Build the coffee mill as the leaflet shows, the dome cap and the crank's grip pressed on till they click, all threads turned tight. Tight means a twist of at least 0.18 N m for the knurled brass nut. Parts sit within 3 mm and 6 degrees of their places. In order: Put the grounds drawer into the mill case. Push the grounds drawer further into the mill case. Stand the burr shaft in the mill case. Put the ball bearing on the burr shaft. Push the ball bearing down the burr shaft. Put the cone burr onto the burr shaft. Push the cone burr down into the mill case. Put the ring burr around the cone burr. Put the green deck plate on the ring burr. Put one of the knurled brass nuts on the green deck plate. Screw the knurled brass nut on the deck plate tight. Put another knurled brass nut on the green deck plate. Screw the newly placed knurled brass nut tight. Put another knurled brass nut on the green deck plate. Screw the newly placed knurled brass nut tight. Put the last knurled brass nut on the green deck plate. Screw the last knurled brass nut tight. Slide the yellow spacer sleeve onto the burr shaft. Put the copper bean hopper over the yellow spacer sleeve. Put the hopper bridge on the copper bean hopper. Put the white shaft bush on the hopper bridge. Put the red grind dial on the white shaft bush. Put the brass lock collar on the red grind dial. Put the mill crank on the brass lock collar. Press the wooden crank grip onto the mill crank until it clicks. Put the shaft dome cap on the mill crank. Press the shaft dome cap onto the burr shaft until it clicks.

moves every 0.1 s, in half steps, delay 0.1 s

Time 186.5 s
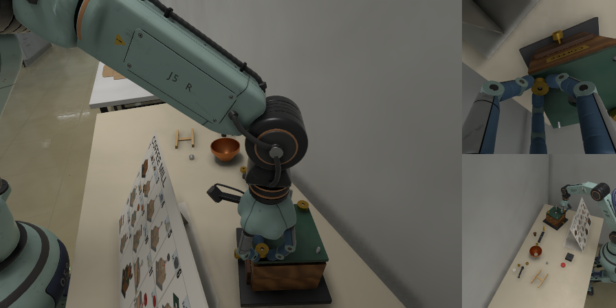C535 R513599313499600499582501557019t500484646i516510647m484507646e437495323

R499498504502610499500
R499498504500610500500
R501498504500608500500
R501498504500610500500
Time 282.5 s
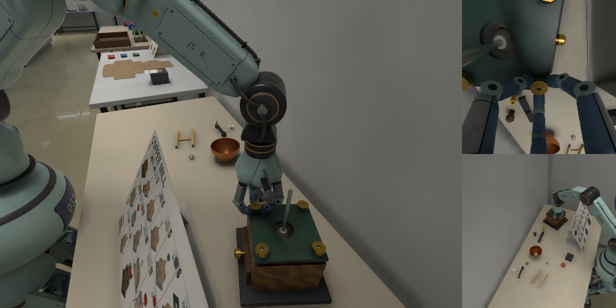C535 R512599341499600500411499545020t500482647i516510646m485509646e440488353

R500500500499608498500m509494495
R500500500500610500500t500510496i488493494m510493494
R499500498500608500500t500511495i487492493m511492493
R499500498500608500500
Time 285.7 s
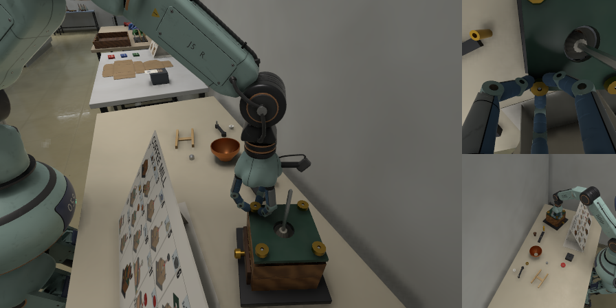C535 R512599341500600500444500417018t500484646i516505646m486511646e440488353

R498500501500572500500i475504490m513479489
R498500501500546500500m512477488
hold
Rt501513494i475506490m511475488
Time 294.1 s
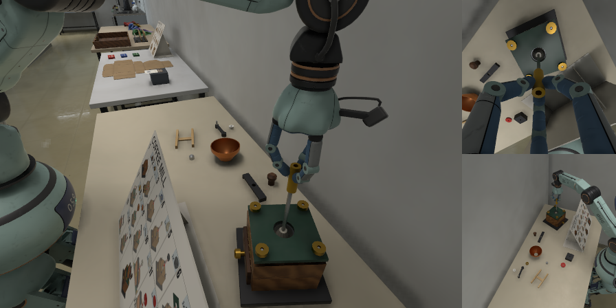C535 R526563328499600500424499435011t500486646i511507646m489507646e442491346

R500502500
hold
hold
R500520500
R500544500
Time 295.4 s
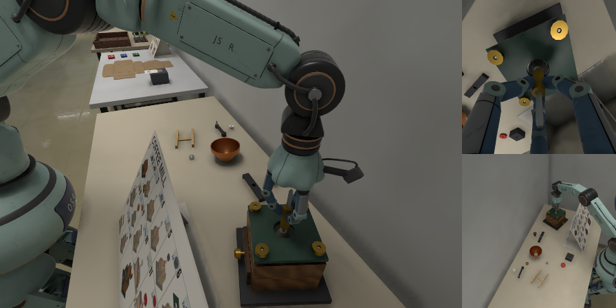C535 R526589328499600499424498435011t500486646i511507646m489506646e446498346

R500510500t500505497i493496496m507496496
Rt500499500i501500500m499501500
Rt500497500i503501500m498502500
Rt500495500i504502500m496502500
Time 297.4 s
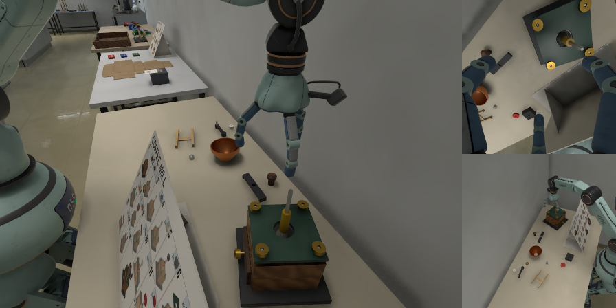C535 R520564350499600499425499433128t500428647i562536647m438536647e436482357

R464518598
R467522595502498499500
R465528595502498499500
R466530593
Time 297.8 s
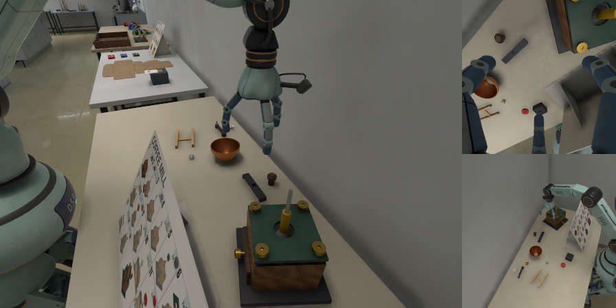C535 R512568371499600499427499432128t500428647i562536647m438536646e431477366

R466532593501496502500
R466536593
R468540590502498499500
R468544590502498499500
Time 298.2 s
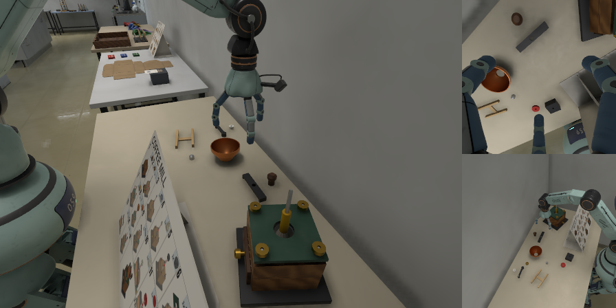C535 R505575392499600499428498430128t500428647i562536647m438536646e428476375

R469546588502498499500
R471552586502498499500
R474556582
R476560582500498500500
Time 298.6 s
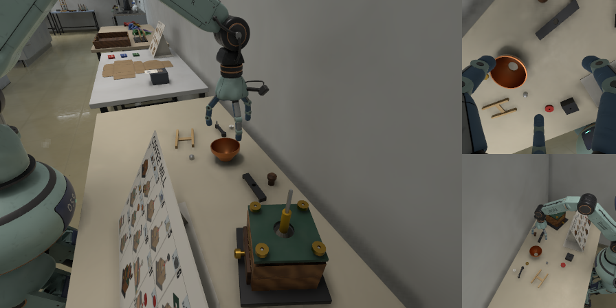C535 R498585411500600499429499429128t500428647i562536647m438536646e428479383

R479566579500496500500
R482570574
R486570560
R492566546
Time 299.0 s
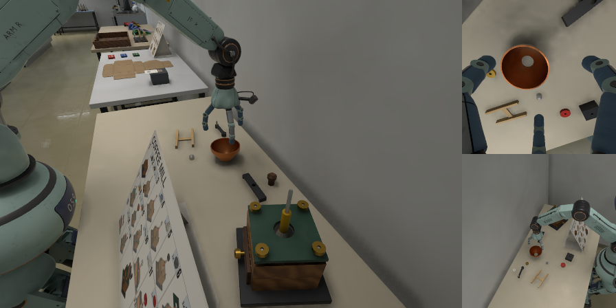C535 R493599428499600499431499428128t500428647i562536647m438536646e431487393

R497552526502500499500
R499536513
R499520504
hold
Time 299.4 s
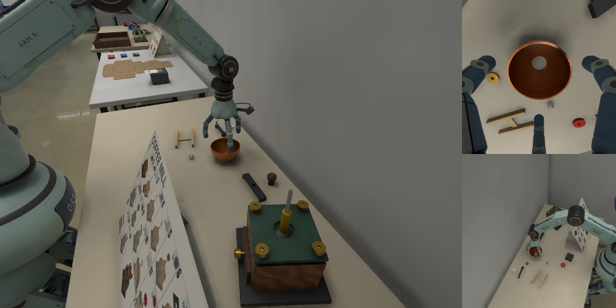C535 R492611435499600499431499428128t500428647i562536647m438536646e434495399

R499500498
hold
hold
hold
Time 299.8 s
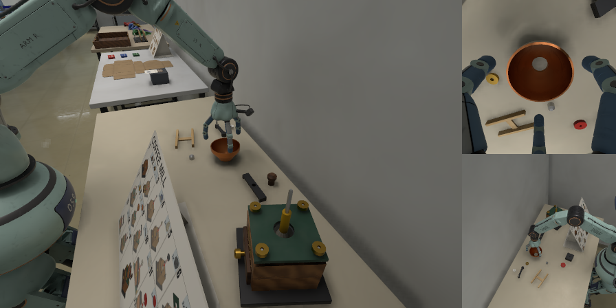C535 R492612435500600500431500428128t500428647i562536647m438536646e434495399

R501518498500498500500
R501536496
R501538498
R502528499t500506500i497498499m505497500
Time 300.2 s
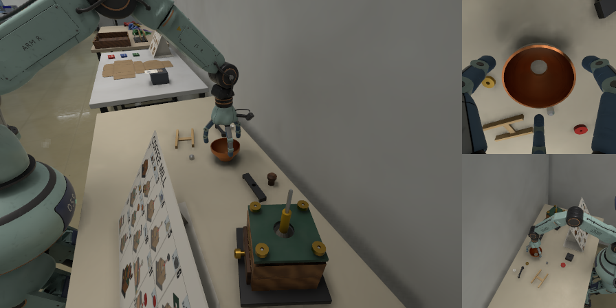C535 R492617434500600500431499427128t500428647i562536647m438536646e435498399

R500516500
R500506500i497498500m505497500
Rt500502500i496497500m505497500
Ri495497500m505497500
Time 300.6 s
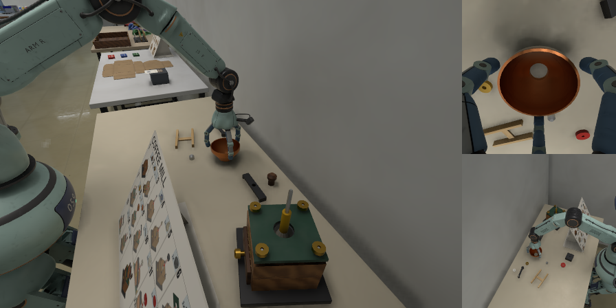C535 R492620434500600500431499427118t500433647i559534647m443533646e437500400

Rt500502500m505497500
Rt500503500i495497500m505497500
Rt500503500i495497500m501500500
Rt500503500i495497500
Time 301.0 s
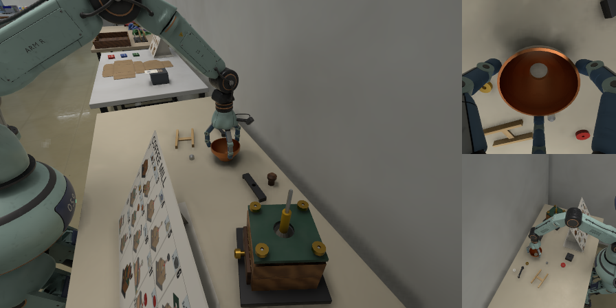C535 R492620434500600500431500427109t500436647i554531646m447531646e437500400

Rt500501500i497498500m504498500
Rt500505501i491495501m511493501
Rt500510501i485492501m517490500
Rt500512500i484491500m518490500
Ri484492500
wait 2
R499480498
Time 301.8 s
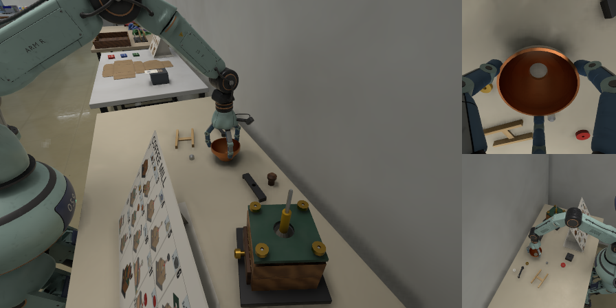C535 R493620434500600500431500427105t500438647i552529647m448530646e437500400

R502458493
R509436474
R515422452
R521416436
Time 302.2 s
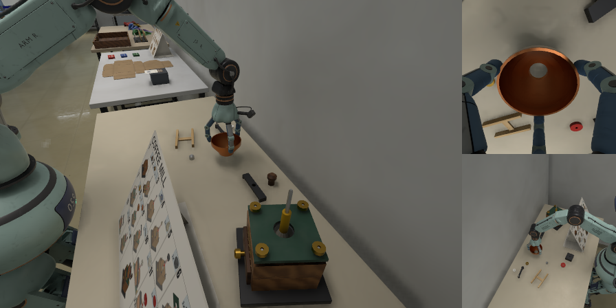C535 R494610431500600500431500427105t500438647i552529647m448530646e435495397

R523424427
R525428420500498500500
R525430420
R525434420
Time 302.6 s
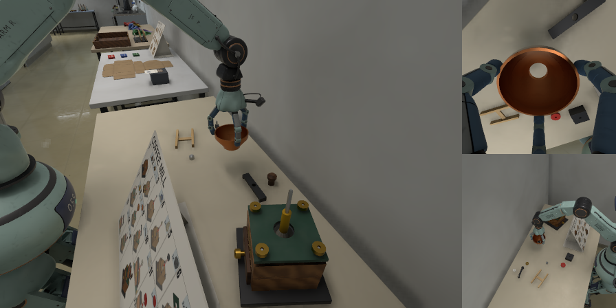C535 R499594414500600500432500427105t500438647i552529647m448530646e432484387

R526434416
R525434414t500511501i484493500m516489500
R526438416
R526438416498498501500
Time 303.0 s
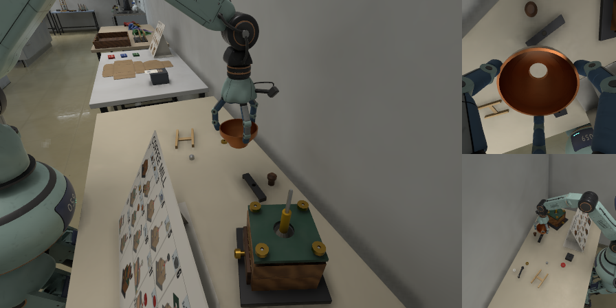C535 R504580396500600501432500427105t500438647i552529647m448530646e429478377

R527438413
R527442413
R526444411500500500500
R526446411
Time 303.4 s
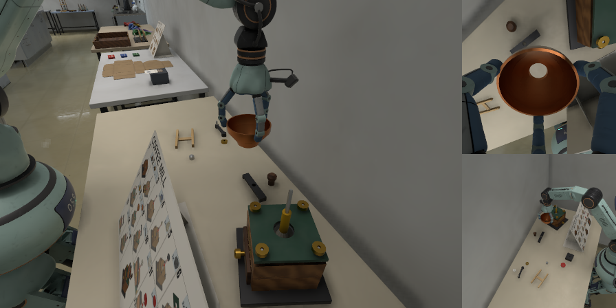C535 R510567377500600500433500426105t500437647i551530647m447529647e429475369

R528448409
R529452406
R530456404500498500500
R530462404
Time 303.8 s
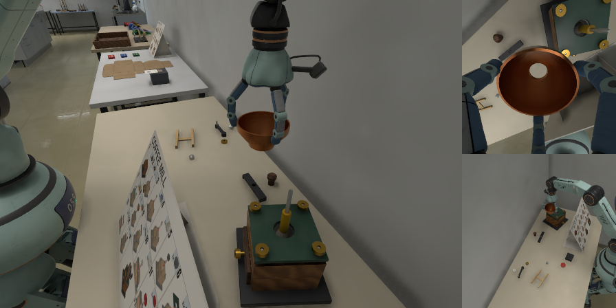C535 R517556357500600501433500426105t500437647i551530647m447529647e431476361

R530468404m518491500
R530482404
R530498408
R525520428498498499500
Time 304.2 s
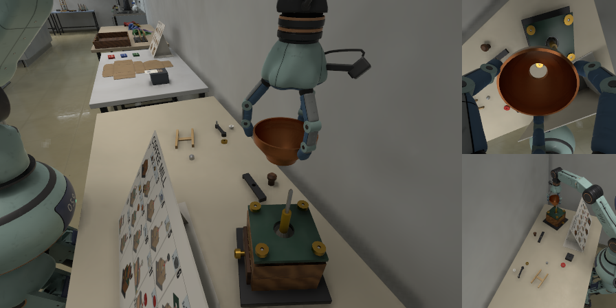C535 R523551336499600501433501425105t500438647i551530647m447530647e437484351

R517542451
R508560479
R503568495
R501574502
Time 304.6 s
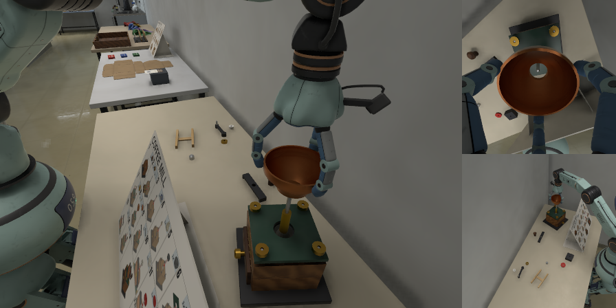C535 R527561327500600500434500425105t500438647i551530647m448530647e442491345

R499576502
R500572500
R500566500
R500556500
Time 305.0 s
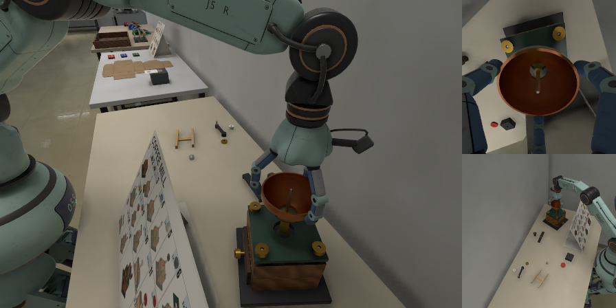C535 R526578327500600500434500425105t500438647i551530647m448530647e444494346

R498538501
R498518501
hold
R500498500
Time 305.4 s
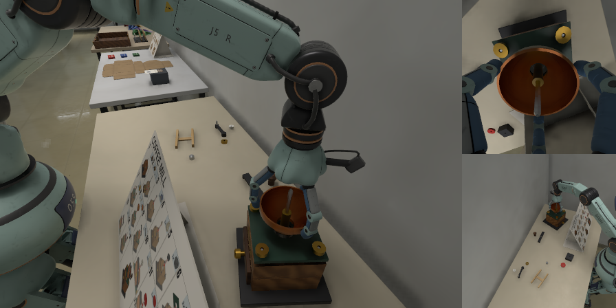C535 R526585327500600500434500425105t500438647i551530647m448530647e445496345

hold
R500500500
R500508500
R498518501500502500500
R498520501
R500516500t499508500i489494500m513492500
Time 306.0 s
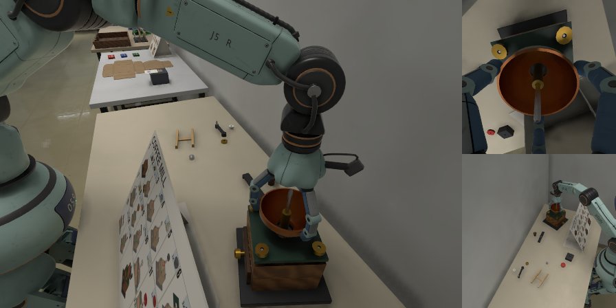C535 R526587327500600500434500425105t500438647i551530647m448530647e445497345

R500508500t500503500i496498500m504497500
Rt500499500i501501500m499501500
R500500500t500497500i503502500m497502500
Rt500495500i504503500m496503500
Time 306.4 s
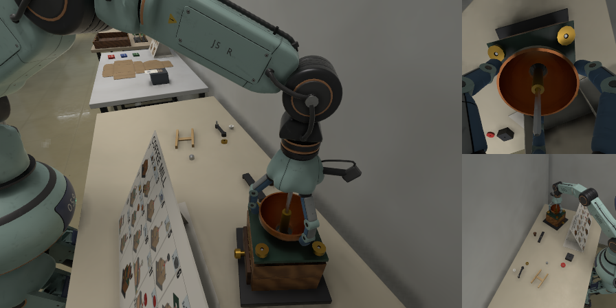C535 R526590327500600500433500425109t500436647i553530647m446531647e446498345

Rt500490500i509505500m491506500
Rt500493500m493504500
Rt500497500
hold
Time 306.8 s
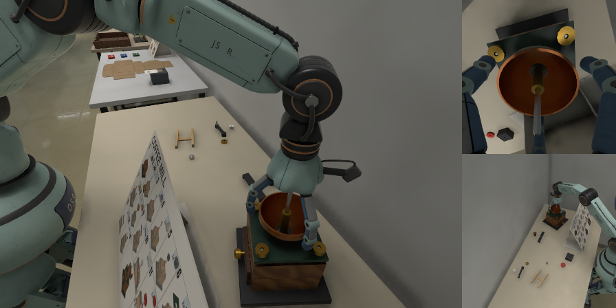C535 R526590327500600500433500425127t500427647i561535647m438536647e446498345

R498496501502498499500t500501500
R499478502500490500500
R498458507500478500500
R496444528500462500500
R490440551500450500500t500506500i496497500m505498500
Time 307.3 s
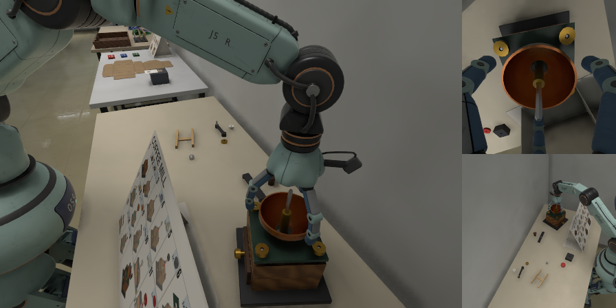C535 R526585328500600500440501420127t500428647i562536647m438535647e445496346

R487456570500438500500t500512500i490494500m510494500
R486482581500432500500m510494500
R488502582500430500500t500507500i490495500m510494500
R489514576500430500500t500504500i490495500m510494500
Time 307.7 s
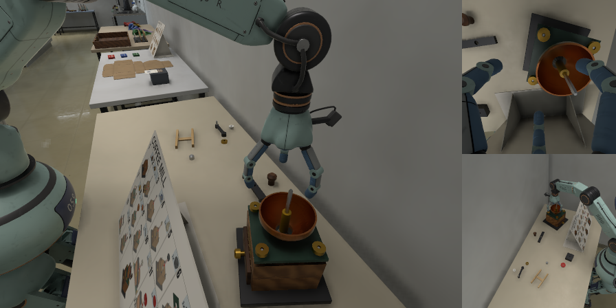C535 R524576340500600501474501403111t500437647i555532647m444532647e440488353

R489522572501430502500t500504500i490494500m510494500
R491526571500428500500t500506500i490494500m510494500
R494530564500430500500t500508500i490494500m510494500
R493534562500430500500t500509500i490494500m511494500
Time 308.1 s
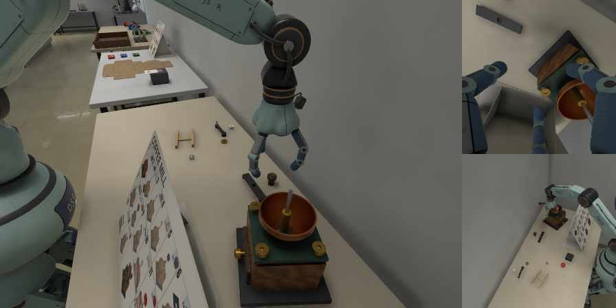C535 R521580358500600500534500406087t500444647i543525647m458524647e440487360

R492538560500430500500t500508500i489494500m511494500
R494542558500430500500t500511500i495497500m505498500
R495546554500432500500t500512500i495497500m504498500
R495550554500430500500i499499500m501499500
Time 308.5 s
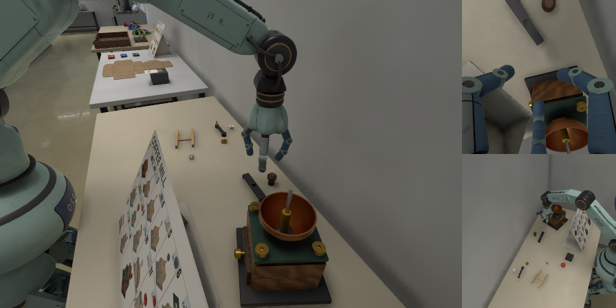C535 R519588372500600500577500436062t500455647i531518647m469518647e441489366

R495554554500430500500t500502499i493496498m507496498
R495560554500430500500t500504500i499499500m501499500
R496570551502428499500t500505499i495497499m504498499
R497578549502430499500t500503500i502501501m498501501
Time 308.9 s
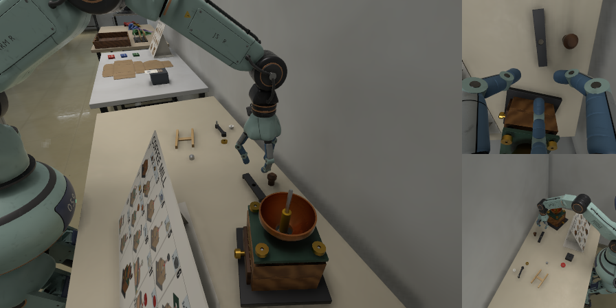C535 R518600383500600500599500484050t500463647i527515646m473515646e444495372

R498578538500440500500t500501500
R498574530500450500500
R499556517500468500500i501501500
R498540509500480500500
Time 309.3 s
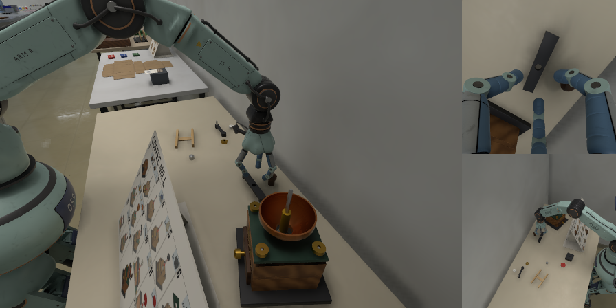C535 R518617392499600500595501530050t500467646i528516647m472516647e448505377

R499520502502490499500
hold
hold
hold
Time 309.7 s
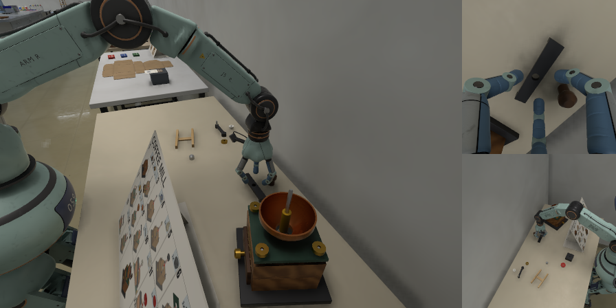C535 R517623393499600500592501539050t500467647i529517647m472516647e449508378

R501512498
R501524496498500501500
R501530498
R502528499
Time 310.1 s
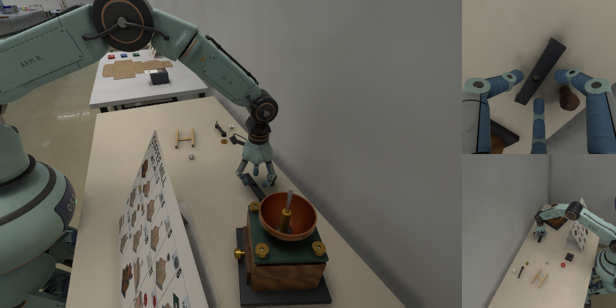C535 R517625392499600500592501539050t500467647i529517647m472516647e450510378

R500524500
R500516500t500505500i495497500m505497500
R500508500
R500504500t500505500i495497500m505497500
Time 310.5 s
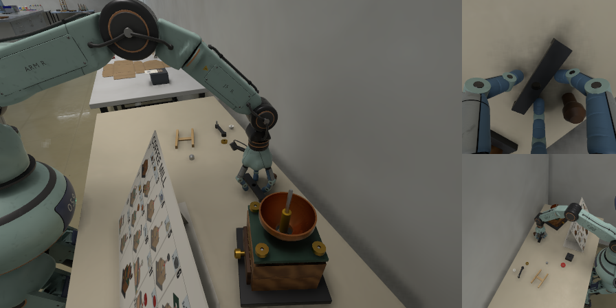C535 R518630392499600500592501539048t500468647i528516647m472516647e451514378

Rt500505500i495497500m505497500
Rt500505500i495497500m505497500
Rt500505500i495497500m505497500
Rt500499500i495497500m501500500
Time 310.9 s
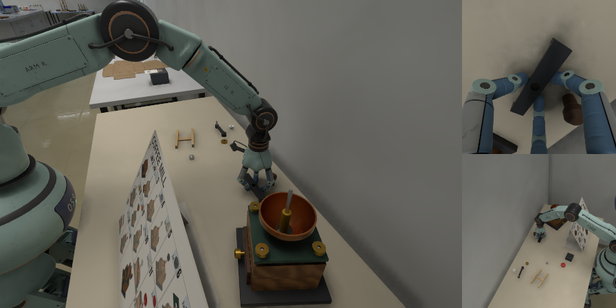C535 R518631392499600500592501539035t500474647i522513647m478513647e451514378

Ri495496499
Rt500500499i494496499
Rt500502499i498498499m502498499
Rt500506498i496497498m507495497
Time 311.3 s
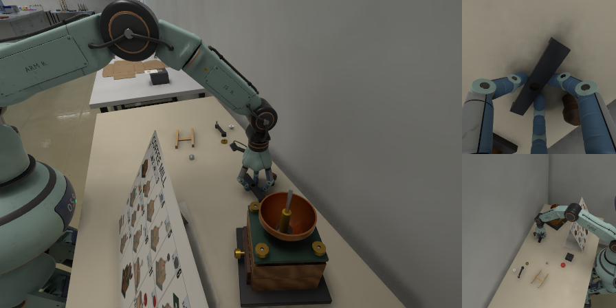C535 R518631392499600500592501539032t500473647i517511647m479513647e451514378

Rt500510497i492495496m511493496
Rt500511496i491493495m510493495
Rm506494497
Ri495492496
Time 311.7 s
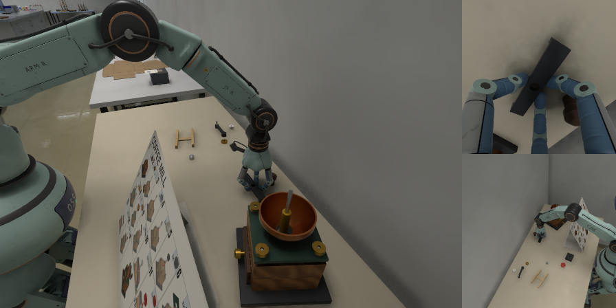C535 R518631392499600500592501539024t500475646i513510645m486511645e451514378

R500496500t500509497i497492497m502493498
R500480500500502500500
R501458498
R501432487499504498500
